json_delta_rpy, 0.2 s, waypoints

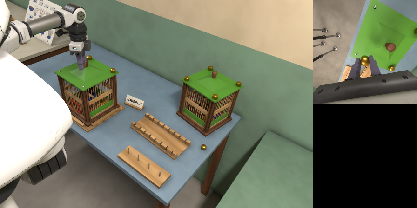R 655 383 324, 1 0 -100, 81 59 0, 25. Base. Camera 100 -441 889, 63 46 -63, 63 -77 7

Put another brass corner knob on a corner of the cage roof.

{"arm": {"position": {"x": -8.9, "y": 51.7, "z": 23.0}, "rotation": {"roll": 0.3, "pitch": 0.4, "yaw": 17.5}, "grip": 0.00}}
